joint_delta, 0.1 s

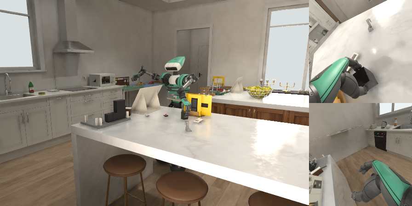R joints 82 99 -55 128 93 -48 78, 460 -275 291, 33 69 -64, 90 -43 0, 64, tips 15 7 125, 23 86 126, 6 86 125, -10 40 66, -21 39 59. L joints -48 118 17 56 89 -57 79, 466 726 57, -1 -1 -100, -9 -100 1, 43, tips 16 -16 124, 24 -73 125, 6 -73 125, -10 -40 60, -21 -39 54. Torso joints 284. Base. Camera 1722 2210 519, -52 -83 -19, -85 53 0

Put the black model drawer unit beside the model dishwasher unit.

R500502500501502501499500t500500500i500500500m500500500r500500500l500500500 L550492490520485477487485t502479496i499510498m500510497r500499498l500499498 B500500500
